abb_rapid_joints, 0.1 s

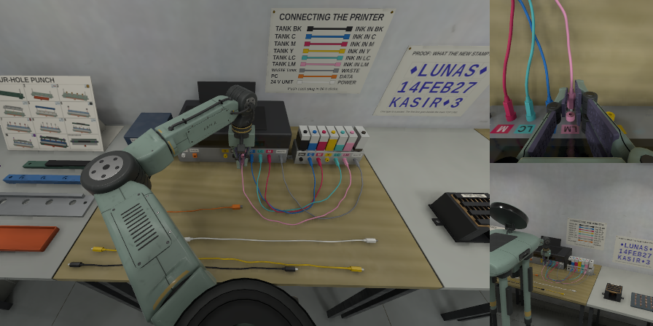R joints -49 91 85 96 -92 -95 -46, 759 10 57, 0 0 -100, 2 100 0, 11. Torso joints 621. Base. Head 0 45. Camera 237 0 573, 71 0 -71, 0 -100 0
MoveAbsJ [-49.1,91.2,84.8,96.1,-91.6,-95.0,-46.0], vmax, fine, tool0;
g_MoveTo 11.0;
Set_torso [620.7];
Set_base [0.0,0.0,0.0];
Set_head [0.0,45.1];

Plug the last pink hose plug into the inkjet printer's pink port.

MoveAbsJ [-48.4,91.1,84.8,95.1,-91.5,-95.0,-46.9], vmax, fine, tool0;
g_MoveTo 0.0;
